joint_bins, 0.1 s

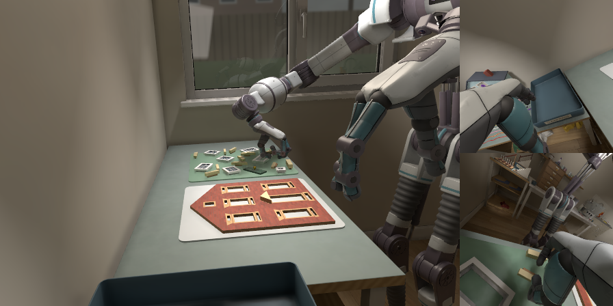R joints 36 58 -50 96 94 -94 -117, 435 -363 41, 0 1 -100, -81 58 1, 11, tips 24 36 133, 26 80 135, 9 54 93. L joints 32 58 -15 102 52 -73 19, 673 483 281, 0 0 -100, -100 0 0, 119, tips 21 13 152, 30 -130 154, 6 -130 154. Torso joints 569. Base. Camera 977 780 418, -28 -92 -26, -95 30 -5

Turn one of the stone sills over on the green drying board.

128 127 127 127 127 127 125 24 128 128 128 128 128 128 128 128 128 128 128 128 128 128 128 128 255 128 128 128 128 128 128 128 128 128 128 128 128 128
